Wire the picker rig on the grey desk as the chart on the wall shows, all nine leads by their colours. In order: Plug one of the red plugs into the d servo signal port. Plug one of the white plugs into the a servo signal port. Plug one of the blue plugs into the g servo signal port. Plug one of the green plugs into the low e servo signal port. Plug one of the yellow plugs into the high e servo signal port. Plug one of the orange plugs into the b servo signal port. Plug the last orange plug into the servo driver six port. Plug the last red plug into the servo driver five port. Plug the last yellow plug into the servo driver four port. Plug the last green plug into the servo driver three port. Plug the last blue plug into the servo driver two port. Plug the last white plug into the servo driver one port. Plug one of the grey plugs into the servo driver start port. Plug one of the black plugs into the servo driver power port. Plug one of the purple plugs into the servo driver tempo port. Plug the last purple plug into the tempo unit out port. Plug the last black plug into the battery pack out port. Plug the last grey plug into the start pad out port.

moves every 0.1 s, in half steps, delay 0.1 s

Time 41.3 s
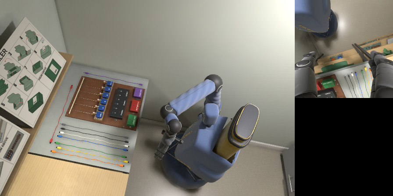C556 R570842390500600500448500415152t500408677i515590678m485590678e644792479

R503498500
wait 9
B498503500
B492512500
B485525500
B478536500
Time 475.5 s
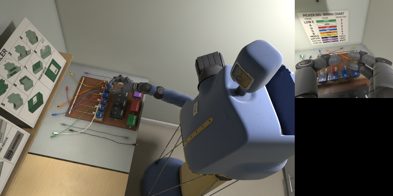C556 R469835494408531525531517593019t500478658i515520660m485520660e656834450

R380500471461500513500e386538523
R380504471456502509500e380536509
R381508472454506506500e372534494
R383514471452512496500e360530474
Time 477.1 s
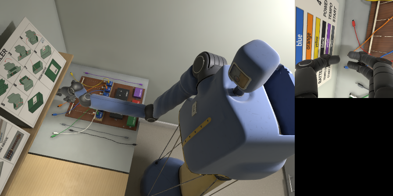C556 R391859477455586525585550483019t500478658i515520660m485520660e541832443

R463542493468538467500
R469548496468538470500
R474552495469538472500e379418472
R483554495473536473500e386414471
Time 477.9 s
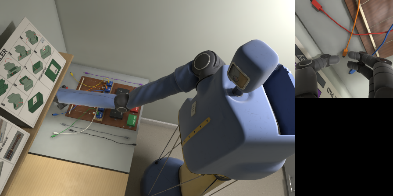C556 R383882476497600501574503432019t500478658i515520660m485520660e499802439

R504506496497506494500e463460493
R503500497
hold
hold
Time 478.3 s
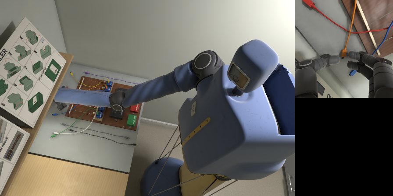C556 R383883475500600500572500430019t500478658i515520660m485520660e495798437

hold
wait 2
R507494501
R509494502
hold
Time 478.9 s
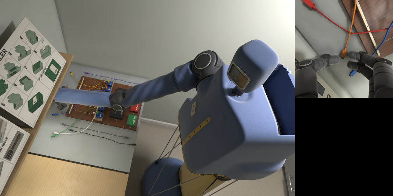C556 R383883476500600500572500430019t500478658i515520660m485520660e496798438

hold
hold
R506496500
R509498502500502500500
R510498504500504500500
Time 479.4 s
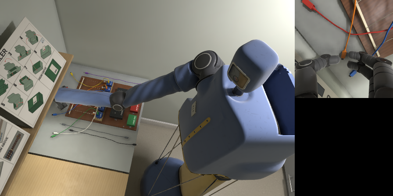C556 R384883476500600500571500430019t500478658i515520660m485520660e496799438

R509498505500504500500
R509500505
R509500505501504499500
R510500504
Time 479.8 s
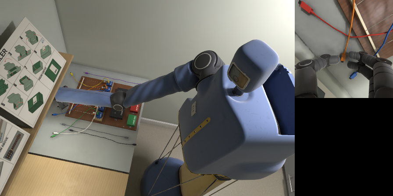C556 R385884478500600500570500428019t500478658i515520660m485520660e497799438

R510498504500504500500
R510500504500504500500
R510500504
R509500502500502500500
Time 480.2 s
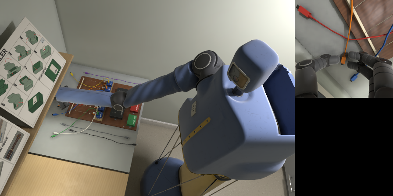C556 R387885479500600500568500427019t500478658i515520660m485520660e497800439

R504502501
R500502497
R500504494
R500502494
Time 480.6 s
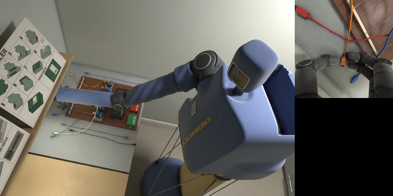C556 R386887479500600500567499426019t500478658i515520660m485520660e497799438

R501502496
R500502497
R500502497
R498502496
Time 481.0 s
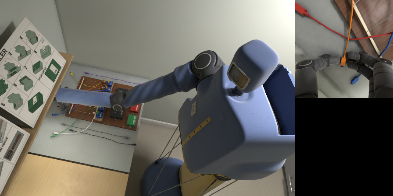C556 R386888478500600500567499426019t500478658i515520660m485520660e496799437

R501502496e483480492
R504496498e493492502
hold
hold
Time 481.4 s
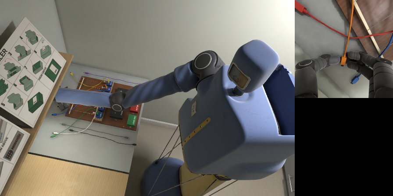C556 R386889478500600500567500426019t500478658i515520660m485520660e496799437

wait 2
Rt500500501
hold
R504494498507500495500
R504494498512500490500
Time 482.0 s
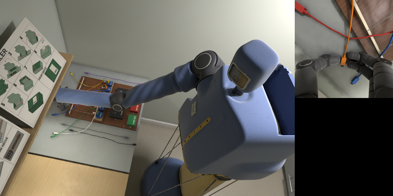C556 R386888478501600501567500426019t500479659i515520660m485520660e496798437

R503494500511500488500
R504494501509500490500
hold
R506496500503500497500
